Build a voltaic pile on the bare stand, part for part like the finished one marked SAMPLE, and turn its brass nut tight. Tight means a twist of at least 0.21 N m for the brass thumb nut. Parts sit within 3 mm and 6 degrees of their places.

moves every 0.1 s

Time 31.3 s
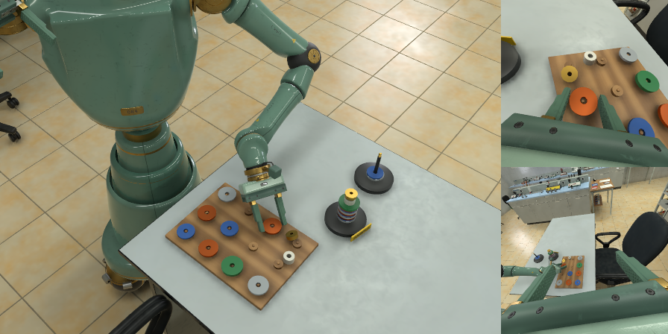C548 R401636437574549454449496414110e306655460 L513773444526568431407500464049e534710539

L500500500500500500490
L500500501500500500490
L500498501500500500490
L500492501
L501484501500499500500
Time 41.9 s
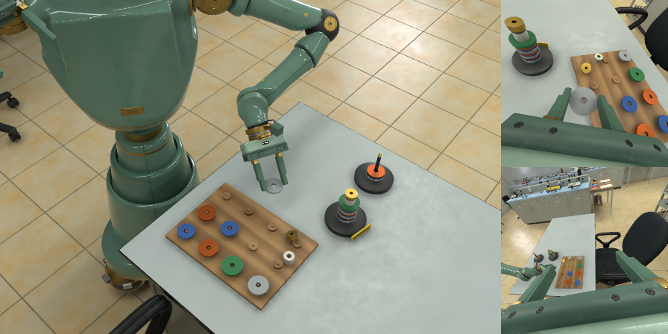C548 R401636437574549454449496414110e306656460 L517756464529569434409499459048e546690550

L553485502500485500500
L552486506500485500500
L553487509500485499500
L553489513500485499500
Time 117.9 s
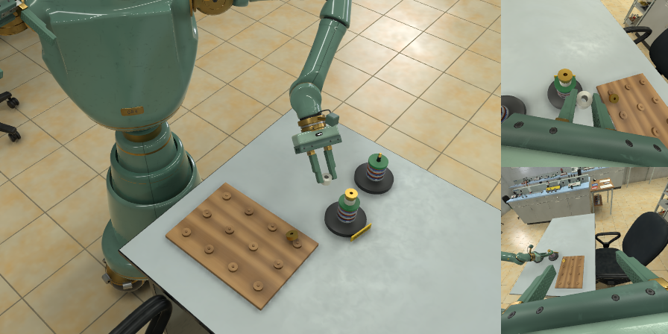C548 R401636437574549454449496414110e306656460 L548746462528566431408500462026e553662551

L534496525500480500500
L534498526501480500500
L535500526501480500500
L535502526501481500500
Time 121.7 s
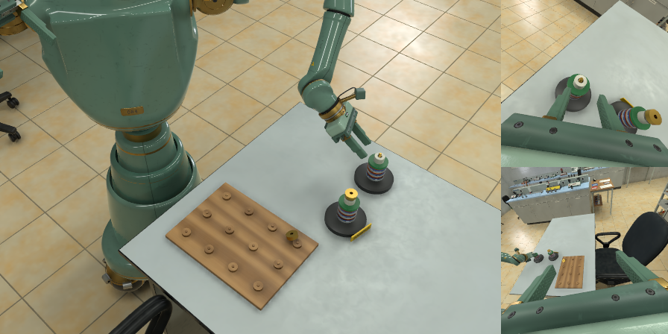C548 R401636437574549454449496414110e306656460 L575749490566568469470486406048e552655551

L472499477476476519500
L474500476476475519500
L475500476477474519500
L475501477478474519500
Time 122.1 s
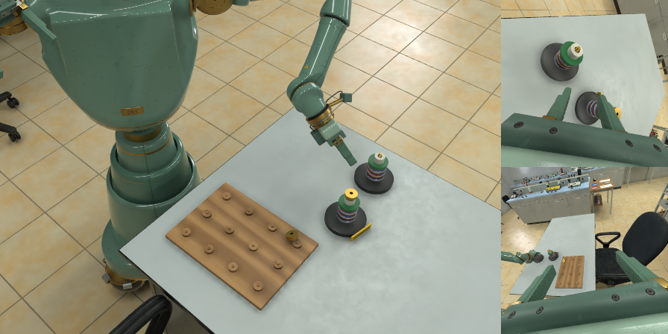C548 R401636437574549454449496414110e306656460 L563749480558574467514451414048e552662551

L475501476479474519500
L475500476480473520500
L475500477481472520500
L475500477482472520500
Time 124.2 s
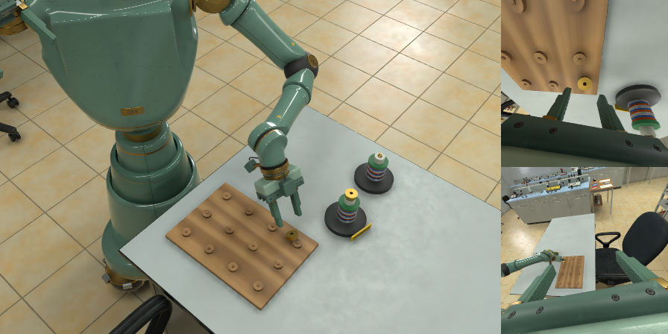C548 R401636437574549454449496414110e306656460 L522763442526589463581500559048e532712531

L503517495
L504521493
L505520493499500501500
L504516495
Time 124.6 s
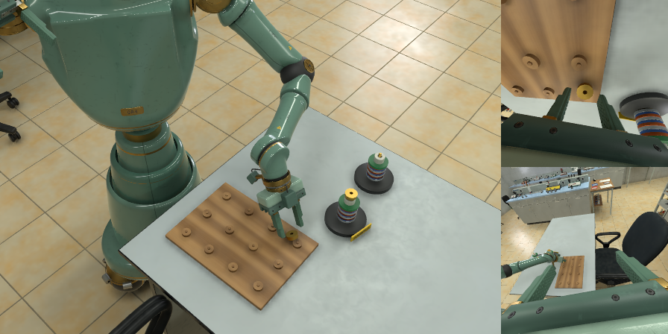C548 R401636437574549454449496414110e306656460 L524771439526589463581501559048e529714529

L503512497500500500500
L502508498
L500504499
L500501500
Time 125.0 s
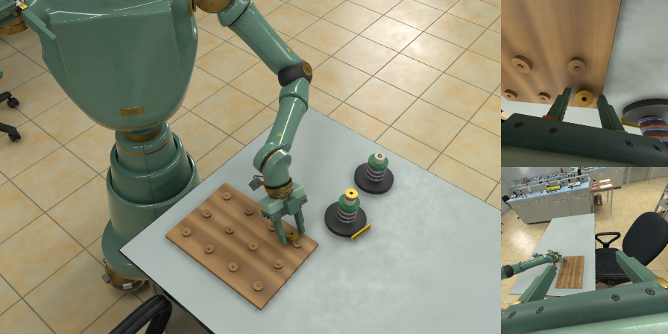C548 R401636437574549454449496414110e306656460 L525775438526589463581501559048e528715528

hold
hold
L500500500500500500460
L500500500500500500460
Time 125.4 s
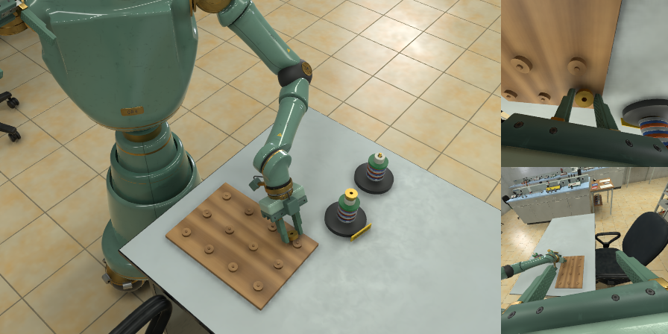C548 R401636437574549454449496414110e306656460 L525775438526589463581501559030e528715528

L500499500500500500466
hold
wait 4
L500498501
L500491501
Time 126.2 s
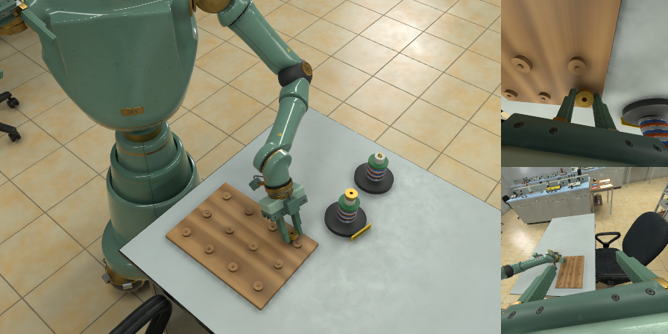C548 R401636437574549454449496414110e306656460 L525774438526589463581500559030e528715528

L500483501
L499474500
L500468500
L501464501500499501500
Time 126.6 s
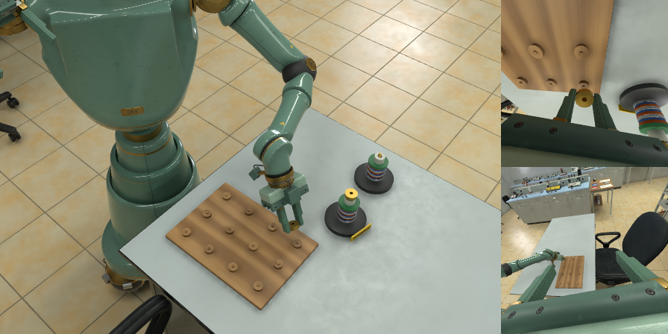C548 R401636437574549454449496414110e306656460 L525763439526589463581501559030e531713528

L503463503500497502500
L509463508499492504500
L516465514499486507500
L525474522499477512500
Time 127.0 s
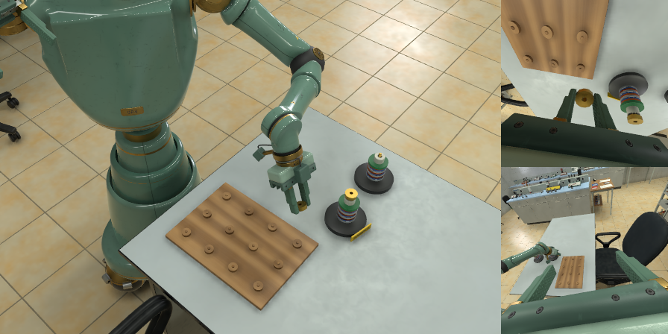C548 R401636437574549454449496414110e306656460 L530748443524591466571508570030e536707530

L533483528499470515500
L537491532499466516500
L537495532499464516500
L538499532500463515500
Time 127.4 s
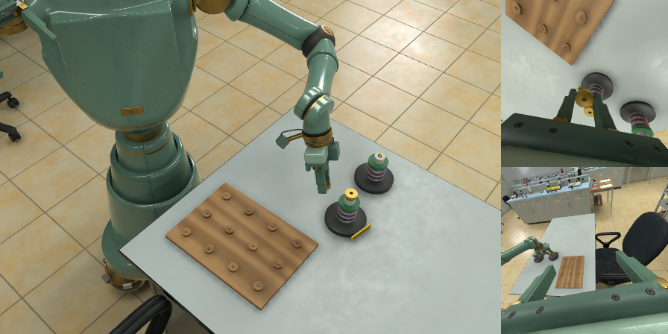C548 R401636437574549454449496414110e306656460 L545745456517595475524521595030e543698540

L538501532501464514500
L537502532501464513500
L537503532502464511500
L537503532503464510500
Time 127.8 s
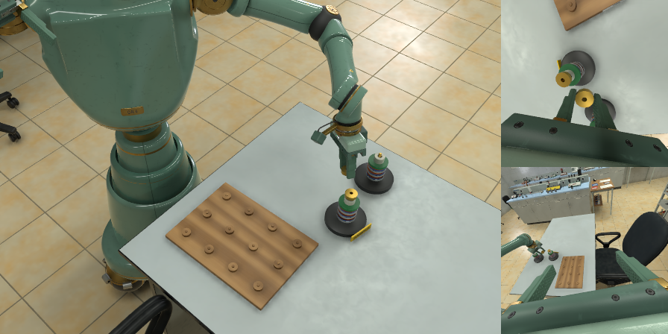C548 R401636437574549454449496414110e306656460 L562746469511598484468518593030e547689549

L537503532504463510500
L537503532504463509500e503488507
L536503532504463508500e502491505
L534503530505466506500e503491501
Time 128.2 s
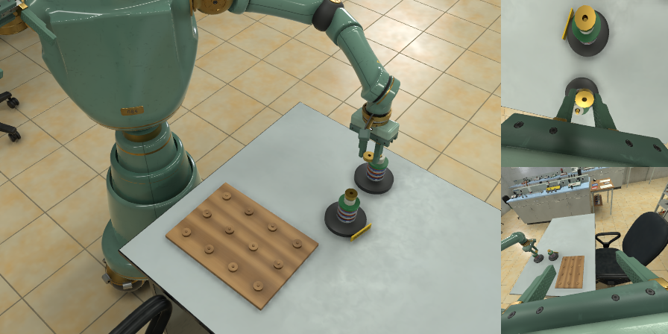C548 R401636437574549454449496414110e305655460 L577747483503600494422506562030e548683552

L530502526505470505500e503492498
L523501519504477503500e502495497
L514500513503485502500
L506501507
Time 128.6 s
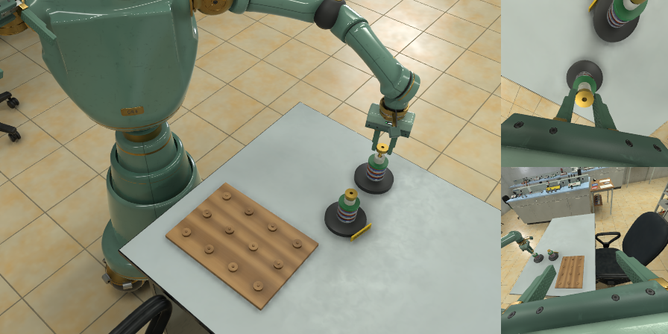C548 R401636437574549454449496414110e306656460 L586748490500600500407500536030e549681551

L502500502
L500500500500500499500
hold
L500499500500500500500
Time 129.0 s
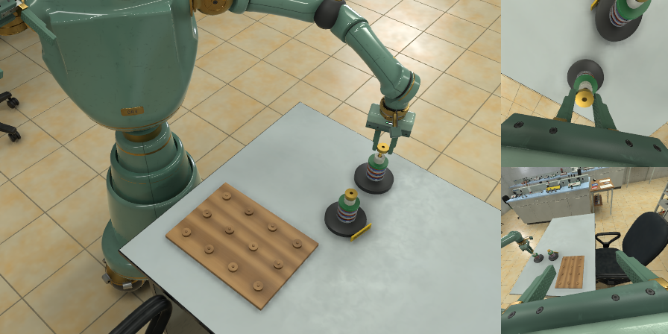C548 R401636437574549454449496414110e306656460 L586748490500600500407500536030e549681551

hold
hold
L498503501
L497506501
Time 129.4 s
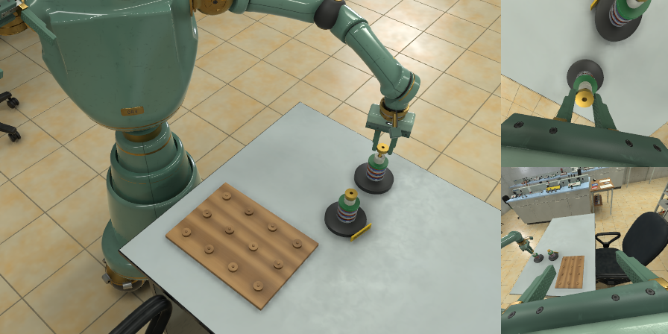C548 R401636437574549454449496414110e306656460 L586749490500600500407500536030e549681551

L498506501
L499505500
L499505500
L500505500
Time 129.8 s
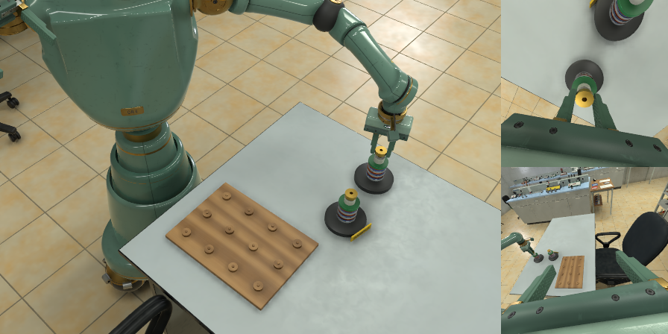C548 R401636437574549454449496414110e306656460 L586751490500600500407500536030e549683551

L500504501
L500504500
hold
hold
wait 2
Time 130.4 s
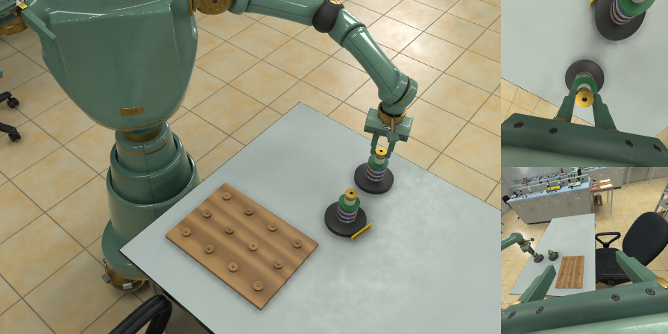C548 R401636437574549454449496414110e306656460 L586752490500600500407500536030e549684551

L499502500500502500500
L499502500500511500500
L499502500500524500500
L499502500500539500500
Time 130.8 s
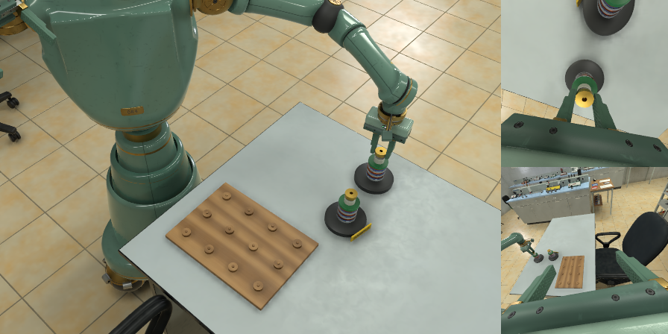C548 R401636437574549454449496414110e306656460 L586752490500600500418500558030e549684551

L499502500500550500500e496510500
L500502500500555499500
L500502500500557499500
L500502500500557499500
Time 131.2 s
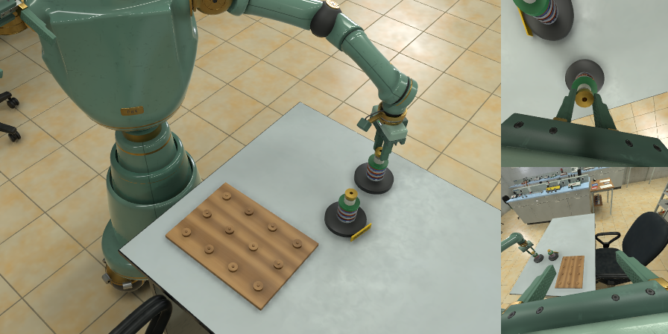C548 R401636437574549454449496414110e306655460 L586752490500600500485500599030e548687550

L500502500499557499500
L500502500499557500500e496509500
L500502500500557500500
L500501500500557499500
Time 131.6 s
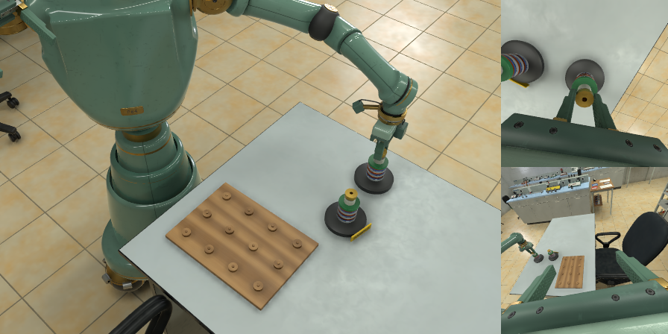C548 R401636437574549454449496414110e305655460 L586752490500600500563500578030e547689550

L500501500500557499500
L500501500500557499500e496509499
L500501500500556499500
L500501500500557499500
